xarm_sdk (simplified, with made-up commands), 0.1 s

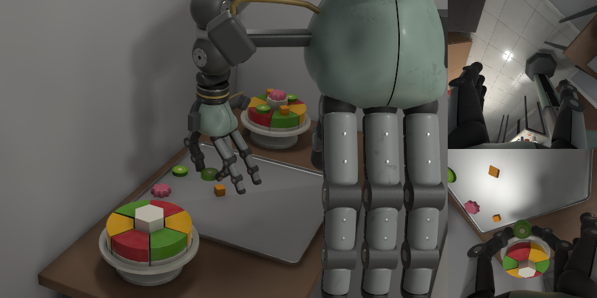R 482 -335 139, 0 0 -100, -71 70 0, 31, tips 0 -25 145, 23 95 135, 0 23 146, -23 95 135. L 431 358 515, 0 0 -100, 0 -100 0, 126, tips 0 76 145, 23 -74 147, 0 -74 147, -23 -74 147. Base. Camera 542 699 741, -7 -88 -47, -100 6 4
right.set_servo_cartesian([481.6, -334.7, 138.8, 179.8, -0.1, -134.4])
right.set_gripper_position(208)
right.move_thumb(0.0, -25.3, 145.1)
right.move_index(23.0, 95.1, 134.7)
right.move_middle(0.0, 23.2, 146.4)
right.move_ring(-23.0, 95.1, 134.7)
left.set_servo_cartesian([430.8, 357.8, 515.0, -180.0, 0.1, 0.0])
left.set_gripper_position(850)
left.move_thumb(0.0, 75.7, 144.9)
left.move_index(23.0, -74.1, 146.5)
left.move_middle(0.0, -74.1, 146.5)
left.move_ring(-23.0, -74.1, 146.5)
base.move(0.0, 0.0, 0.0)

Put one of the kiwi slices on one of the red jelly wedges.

right.set_servo_cartesian([528.8, -298.3, 134.8, 179.8, -0.1, -134.4])
right.set_gripper_position(109)
right.move_thumb(0.0, -23.3, 144.7)
right.move_index(23.0, 94.8, 134.9)
right.move_middle(0.0, 21.3, 145.7)
right.move_ring(-23.0, 94.8, 134.9)
left.set_servo_cartesian([430.8, 358.4, 514.8, -180.0, 0.1, 0.0])
base.move(0.0, -0.1, 0.0)
